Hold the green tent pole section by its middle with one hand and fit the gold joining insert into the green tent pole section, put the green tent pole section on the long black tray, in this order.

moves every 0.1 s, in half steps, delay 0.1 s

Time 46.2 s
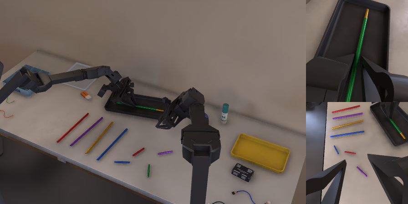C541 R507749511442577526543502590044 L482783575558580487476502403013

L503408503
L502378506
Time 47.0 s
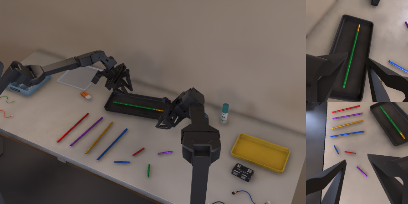C541 R507749511442577526543502590044 L474760572557581486476501403046

L448404483
L461420490
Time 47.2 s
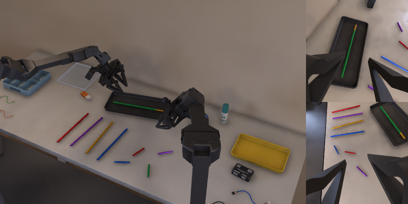C541 R507749511442577526543502590044 L469754570557581487476500403047

L475434494
hold
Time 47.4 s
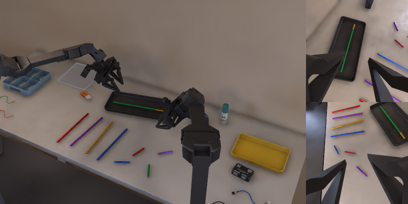C541 R507749511442577526543502590044 L466751569557581487476500403047

L493450498504500492503
L497452500
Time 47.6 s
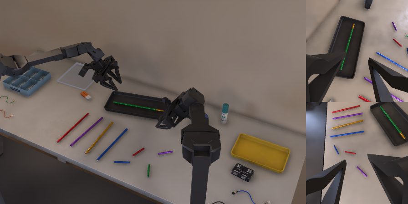C541 R507749511442577526543502590044 L465751568556581487477500403047

hold
hold
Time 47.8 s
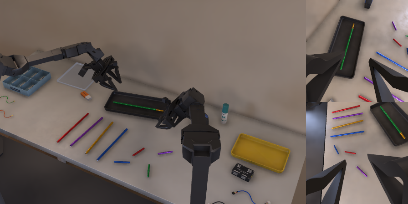C541 R507749511442577526543502590044 L465751568556582487477500403050

hold
hold
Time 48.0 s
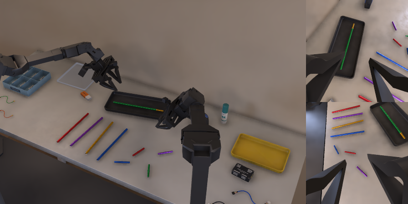C541 R507749511442577526543502590044 L465751568556582487477500403050

hold
hold
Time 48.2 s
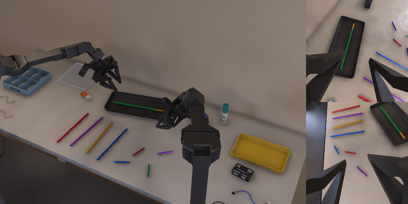C541 R507749511442577526543502590044 L465751568556582487477500403050

hold
hold
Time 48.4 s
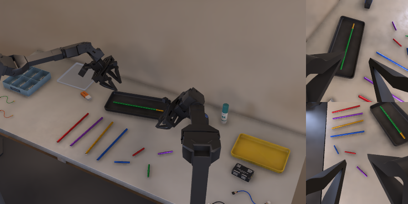C541 R507749511442577526543502590044 L465751568556582487477500403050

done
